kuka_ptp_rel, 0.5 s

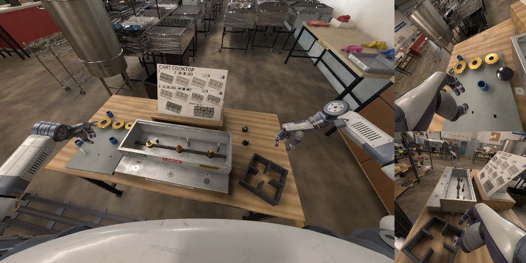R joints 37 66 -42 77 118 -88 -52, 441 -389 1012, -44 23 -87, 46 89 0, 17, tips 15 24 124, 15 70 125, 6 43 74, -10 40 66, -21 39 59. L joints 4 59 -2 89 43 -57 26, 525 559 951, 1 0 -100, -93 -37 -1, 26, tips 15 -26 124, 24 -67 125, 6 -68 125, -10 -40 66, -21 -39 60. Torso joints 820. Base. Head 0 52. Camera 125 0 1524, 62 0 -79, 0 -100 0

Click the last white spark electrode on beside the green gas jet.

R: PTP_REL {A1 -0.01, A2 -0.01, A3 0.00, A4 -0.07, A5 0.01, A6 -0.02, A7 -0.06}
R: GRIP(17.1)
L: PTP_REL {A1 6.31, A2 -1.85, A3 -2.37, A4 -23.83, A5 14.02, A6 10.97, A7 -25.18}
L: GRIP(26.6)
